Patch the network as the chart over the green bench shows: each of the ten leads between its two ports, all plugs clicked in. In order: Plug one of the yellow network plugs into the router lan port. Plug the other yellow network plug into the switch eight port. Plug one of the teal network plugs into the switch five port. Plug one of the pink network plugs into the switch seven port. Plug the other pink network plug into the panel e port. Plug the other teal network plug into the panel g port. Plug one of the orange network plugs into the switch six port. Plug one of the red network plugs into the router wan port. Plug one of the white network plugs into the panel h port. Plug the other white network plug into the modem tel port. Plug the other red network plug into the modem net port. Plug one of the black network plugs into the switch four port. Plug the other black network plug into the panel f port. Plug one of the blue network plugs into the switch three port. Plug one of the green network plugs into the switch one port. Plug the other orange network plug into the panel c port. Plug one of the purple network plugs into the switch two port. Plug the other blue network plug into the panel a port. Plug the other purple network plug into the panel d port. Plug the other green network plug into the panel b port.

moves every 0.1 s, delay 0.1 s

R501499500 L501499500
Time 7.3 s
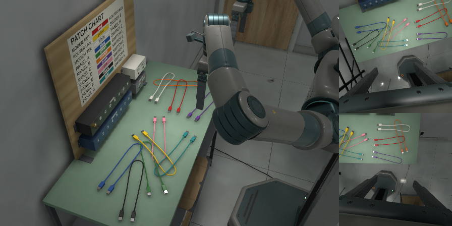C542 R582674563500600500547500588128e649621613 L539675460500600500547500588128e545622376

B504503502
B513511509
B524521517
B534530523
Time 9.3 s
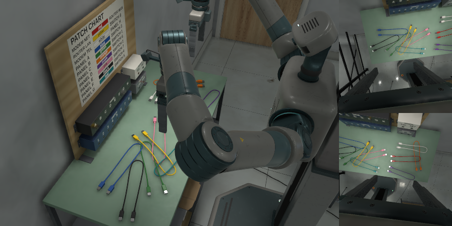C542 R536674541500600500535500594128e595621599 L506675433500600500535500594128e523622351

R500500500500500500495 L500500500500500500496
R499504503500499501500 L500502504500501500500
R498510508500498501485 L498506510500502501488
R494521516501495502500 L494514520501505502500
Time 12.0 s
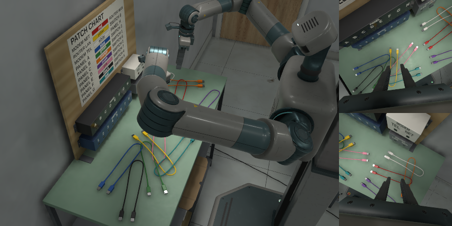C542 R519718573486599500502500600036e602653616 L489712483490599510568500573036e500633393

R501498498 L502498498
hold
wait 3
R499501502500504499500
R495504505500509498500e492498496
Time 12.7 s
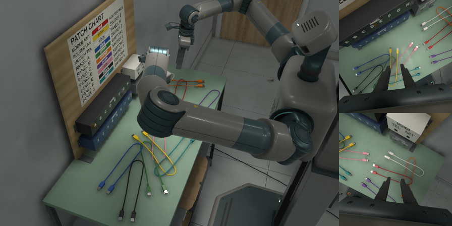C542 R519718573486599500502500600036e602653616 L489712483490599510568500573036e500633392

R488511512499518496500e485499493
R481516518499526495500
R475522524498535493500
R472525529498540492500
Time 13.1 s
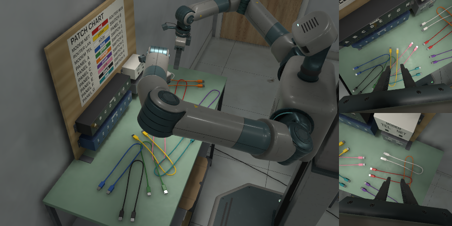C542 R515722577491600502522501597036e597653614 L489712483490599510568500573036e500633392

R470527531497544492500
R470528532496545493500
R469528532495545494500
R469529532494545494500
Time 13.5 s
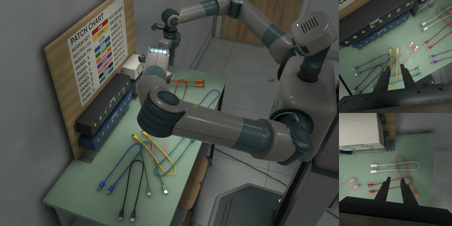C542 R505731588501600499565500576036e586658609 L489712483490599510568500573036e500633392

R469530532493545495500e467522482
R470531531493545496500
R471531529493542498500
R474531527494537499500
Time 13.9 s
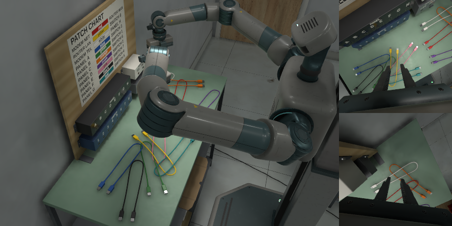C542 R495741598505599489594500535036e577665604 L489712483490599510568500573036e500633392

R480526521496528500500
R486519515497519500500
R492511508499511501500
R496505504
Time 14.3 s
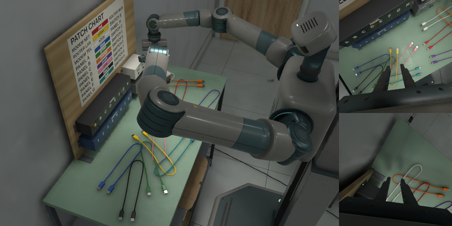C542 R489749605502598483600499505036e572672601 L489712483490599509568500573036e500633392

hold
hold
hold
R501504495500500500497
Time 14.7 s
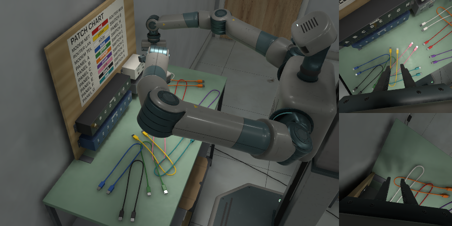C542 R488750606500598483600500502036e571672601 L489712483490599510568500573036e500633392

R501509492500500500492
R500517487
R500523485
R500526486
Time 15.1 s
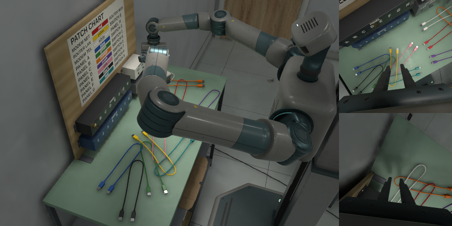C542 R488755603500598483600500502028e571674601 L489712483490599510568500573036e500633392

R501525489
R501520492
R501513495
R501506497
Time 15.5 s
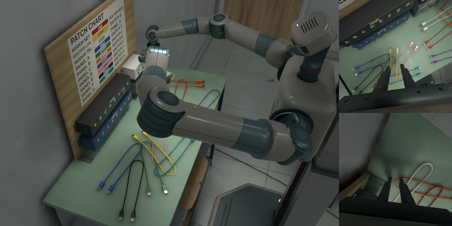C542 R488762600500599483600500502028e571678600 L489712483490599510568500573036e500633392

R501505498500501500472
hold
hold
R500505499499500500500
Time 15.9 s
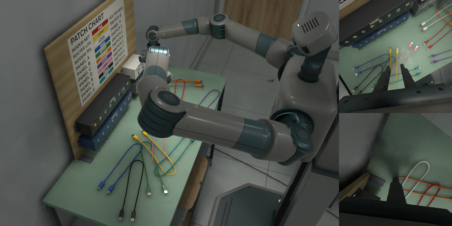C542 R488762600500599483600500501000e571678600 L489712483490599510568500573036e500633392

hold
hold
hold
R501501498500500501510
R501497499500499501500
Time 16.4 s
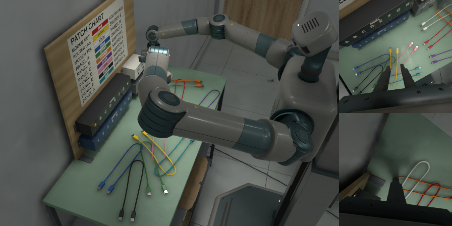C542 R488762600501598483600500501000e570678600 L489712483490599510568500573036e500633392

R502490500501495501500
R504483501503489500506
R507479503506480501500
R509481505510471502506
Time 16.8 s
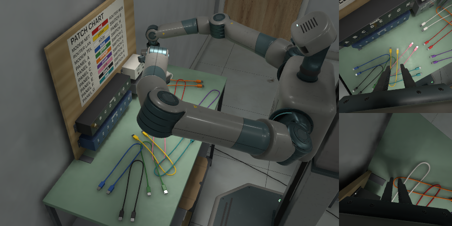C542 R488759600501599485600500508016e571675601 L489712483490599509568500573036e500633392

R511485508512465504500e507483506
R511487508512462505505
R510488508512461506500
R509489506512460507500
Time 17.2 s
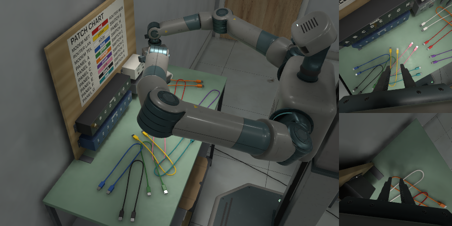C542 R491754603500600498589501545027e576669604 L489712483490599510568500573036e500633392

R506491503511460509500
R504492500510460510504
R502494499508461511500
R501494499507461512500
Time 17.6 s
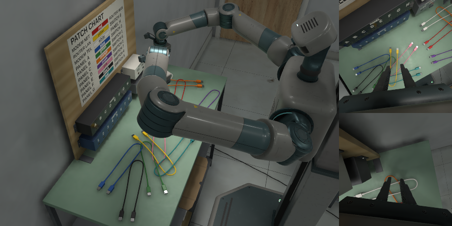C542 R493752604489599508561500579031e585667610 L489712483490599510568500573036e500633392

R501494498505461513500e531503518
R501494498504462513503e531504517
R501494498503469511500
R501496498502477508500
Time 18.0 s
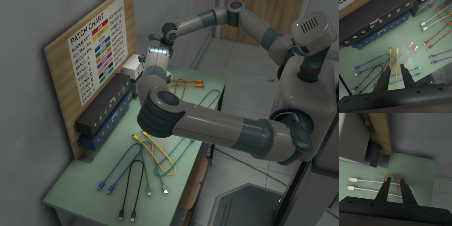C542 R493751604472596506522500598034e595668615 L489712483490599510568500573036e500633392

R500497498501486505500
R500498499500493503500
hold
hold
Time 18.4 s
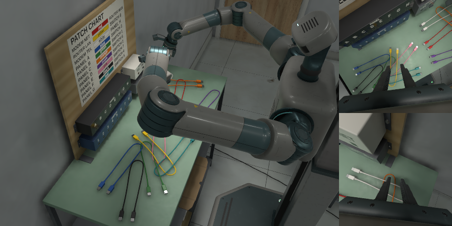C542 R493750604466594502506500600034e598669617 L489712483490599510568500573036e500633392

hold
hold
R501504498500499498496
R499509497500498497488
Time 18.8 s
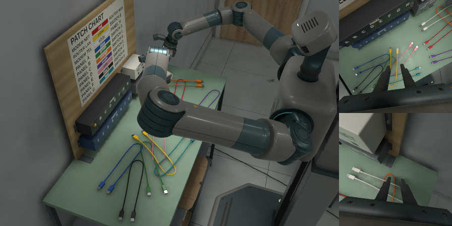C542 R493750604466594502506500600030e598669617 L489712483490599510568500573036e500633392

R497517496500497495500
R495523496500497494500
R495525497
R495523497
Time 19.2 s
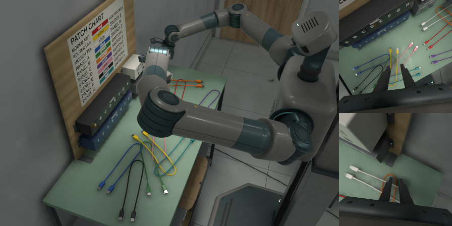C542 R491757603472596500502500600022e593672615 L489712483490599510568500573036e500633392

R496517498501499499500
R497511499
hold
R500502499500500500500
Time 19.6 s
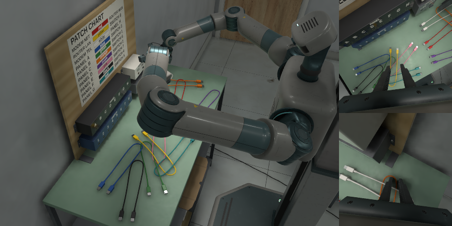C542 R490762603473596501501500600022e590674613 L489712483490599510568500573036e500633392

hold
R501499499500500500478
hold
hold
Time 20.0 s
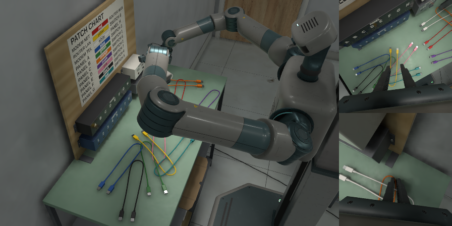C542 R490762603473596500501500600003e590675613 L489712483490599510568500573036e500633392

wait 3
R501496499
R501493500
R504489504500502500500
R508486510500503500500
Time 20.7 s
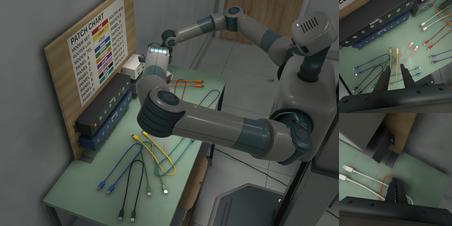C542 R490761603473596500501500600003e591674614 L489712483490599510568500573036e500633392

R514486520500506500500
R520487529500508500500
R524488536500510500500e522494510
R527487540500510500500e525494511
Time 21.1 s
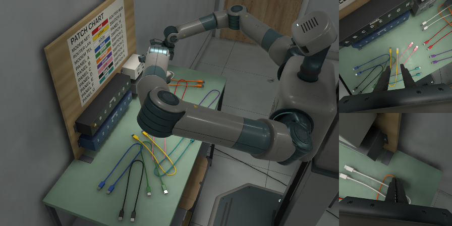C542 R494757610473596502508500600003e597672616 L489712483490599510568500573036e500633392

R529483542500511499500e525492510
R530479544500512499500
R530474545500512499500
R531472546500512499500
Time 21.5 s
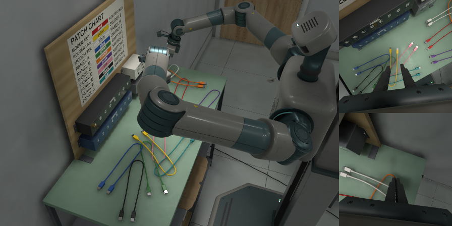C542 R504752623474596505520500598003e607669620 L489712483490599510568500573036e500633392

R531471546500512498500
R531470545500512498500
R530470543500512498500
R529467540500512498500
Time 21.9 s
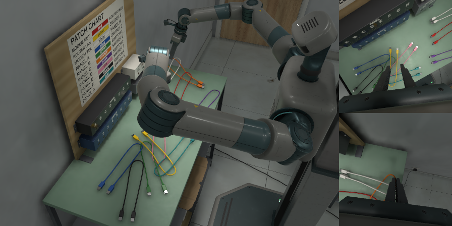C542 R514743638476597508533500594003e615667622 L489712483490599510568500573036e500633392

R528462528500510498500e516486502
R525454516500508498500e514483501
R523447501500506498500e514480500
R521443491500504498500e512479499
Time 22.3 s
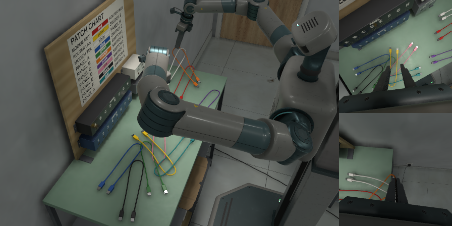C542 R522731647479597510543500590003e621662623 L489712483490599509568500573036e500633392

R519440485499503498500
R519439482499502498500
R518438481499502498500
R518439479
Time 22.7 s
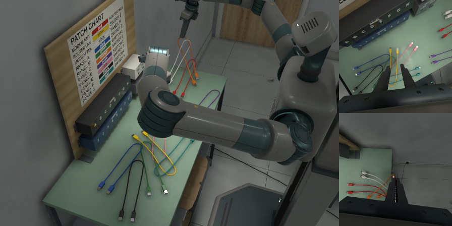C542 R528712643480598510547500588003e626656622 L489712483490599510568500573036e500634392

R516439476
R515440473500499499500
R513440471e499475494
R512441470500498499500e498475493
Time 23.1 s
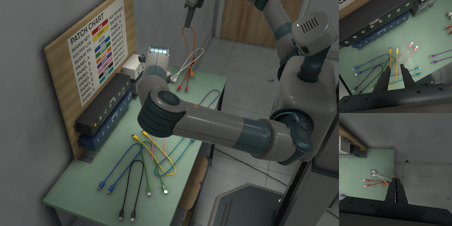C542 R533693636481598510547500588003e628649621 L489712483490599509568500573036e500633392

R512443470499497499500e497474492
R511447471
R509457477500498499500
R507468483
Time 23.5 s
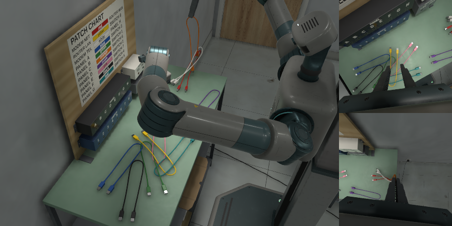C542 R536676627481598509545500590003e628642619 L489712483490599509568500573036e500633392

R504481489500499500500
R502490494
hold
hold
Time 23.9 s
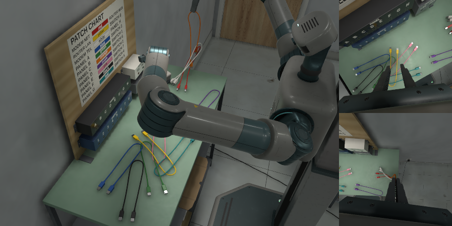C542 R538670624481598509544500590003e627640618 L489712483490599509568500573036e500633392

hold
hold
hold
hold
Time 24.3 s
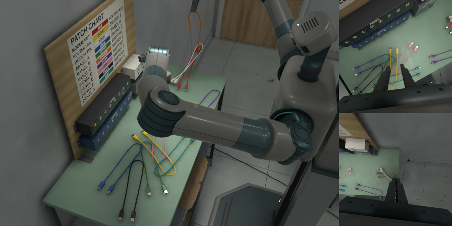C542 R538670624481598509544500590003e627640618 L489712483490599509568500573036e500633392

hold
hold
hold
hold
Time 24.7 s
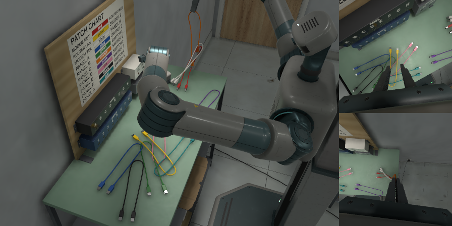C542 R538670624481598509544500590003e627640618 L489712483490599509568500573036e500633392

hold
hold
R501503498500499500500
R501510497500498500500
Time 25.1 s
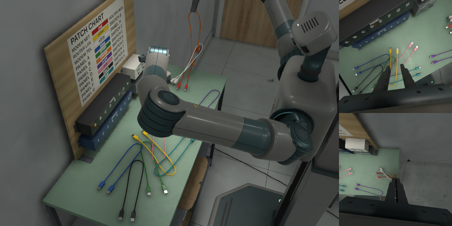C542 R538670624481598509544500590003e627640618 L489712483490599509568500573036e500633392

R502522495500497500500
R502533493500495500500
R502541491500494500500
R503544489500493500500e510519507
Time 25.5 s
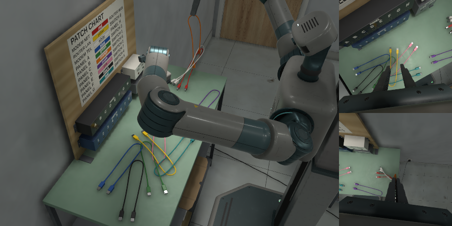C542 R538677623481598508540500592003e630645620 L489712483490599510568500573036e500633392

R504543486500493500500
R505541483499493500500
R505540479499493500500
R505539477499493500500
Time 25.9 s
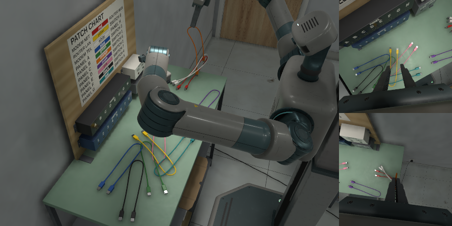C542 R539692619481598507533500594003e633651622 L489712483490599510568500573036e500633392

R505537475500493500500
R506536473500493500500
R506533471500493500500
R506532469500494500500e502509502
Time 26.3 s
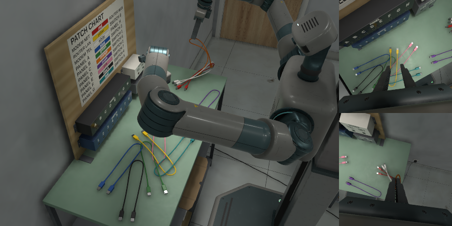C542 R540704611480598506526500597003e635656623 L489712483490599509568500573036e500633392

R506530467499494500500e500506501
R506530466499494500500
R506529466499495500500
R505528465500496500500
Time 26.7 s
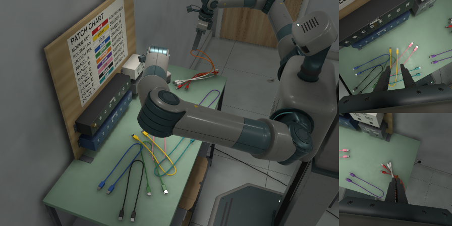C542 R541715601480598504519500598003e636658624 L489712483490599509568500573036e500633392

R504525463500497500500
R503523461
R503521459
R503520458
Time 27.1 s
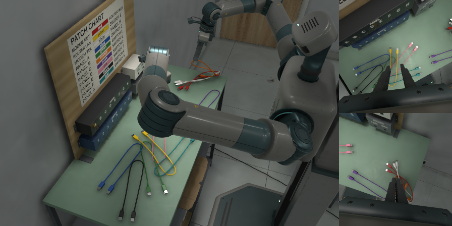C542 R542723589480598504516499599003e632659624 L489712483490599509568500573036e500633392

R502518458e477497497
R502516458e475495496
R501510457
R500504456499501500500
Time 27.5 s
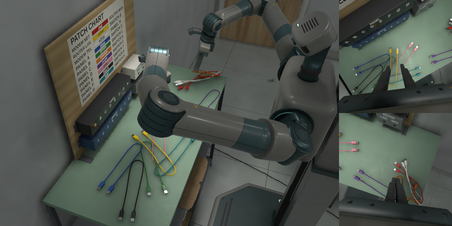C542 R542729576480598504516499599003e624658623 L489712483490599509568500573036e500633392

R499499455499502500500
R499495454500503500500
R499494454500503500500e460485486
R499493454500503500500e459484484
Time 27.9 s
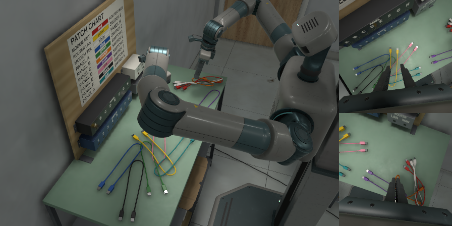C542 R542730562480598504518500598003e612654619 L489712483490599509568500573036e500633392

R499493455e460483482
R498493458499502500500
R499494466499502500500
R500496475
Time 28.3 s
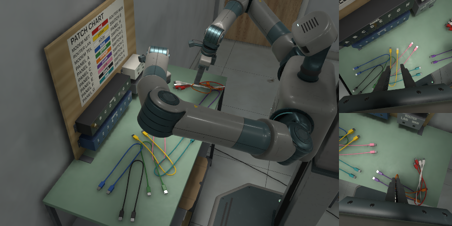C542 R541728548480598505521500598003e600649614 L489712483490599509568500573036e500633392

R501497485
hold
hold
hold
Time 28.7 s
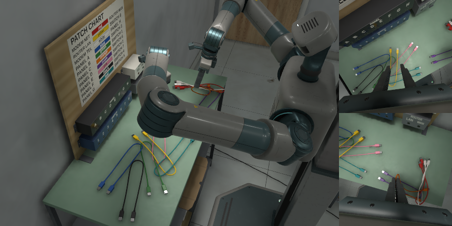C542 R540727544480598504522500598003e597648612 L489712483490599510568500573036e500633392

hold
hold
R499504499
R498510498
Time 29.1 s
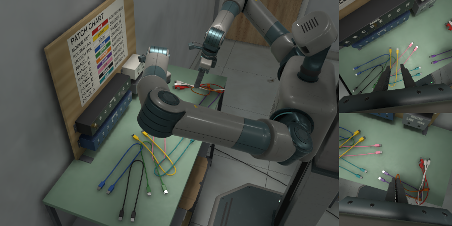C542 R540727544480598504522500598003e597648612 L489712483490599510568500573036e500633392

R495520496
R493529494
R492537493e480520495
R491541493
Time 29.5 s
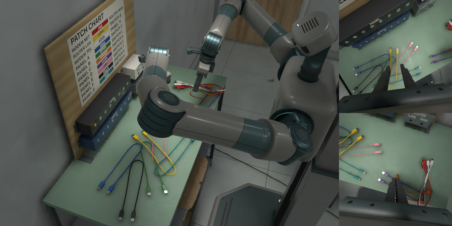C542 R538736542480598504522500598003e592653612 L489712483490599510568500573036e500633392

R492541494
R493539494
R494536495 L501499499
R495534496
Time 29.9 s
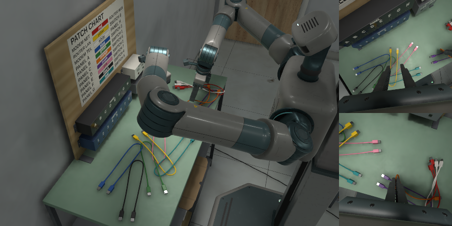C542 R535749541480598504522500598003e587661610 L489712483490599510568500573036e500633392

R496533496
R497530497e489520494
R498524497e491515495
R498517498
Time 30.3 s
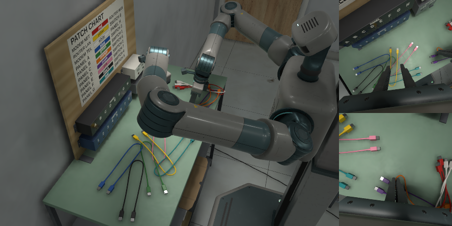C542 R534759540480598504522500598003e583667609 L489712483490599510568500573036e500633392

R499509499
hold
hold
hold
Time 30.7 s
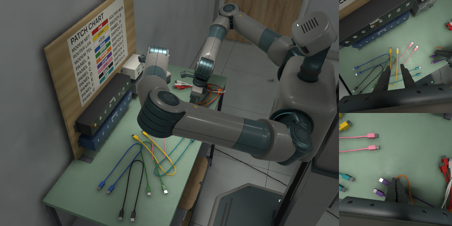C542 R533761540480598504522500598003e583669609 L489712483490599510568500573036e500633392

hold
hold
R501499499500500500521
hold
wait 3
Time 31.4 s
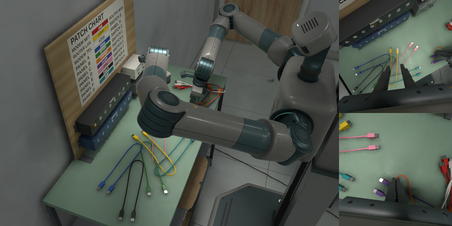C542 R533761539480598504522500598024e583669609 L489712483490599510568500573036e500633392

hold
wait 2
R501497500
R502492499
R503486499501500500506
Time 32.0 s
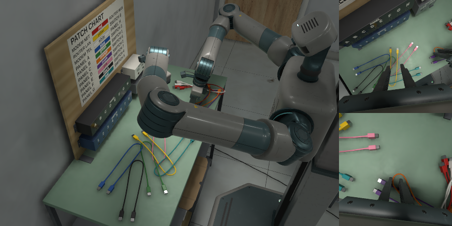C542 R533761539480598504522500598024e583668609 L489712483490599510568500573036e500633392

R502481499
R501478499500500500513
R499477500
R498479500500501500507
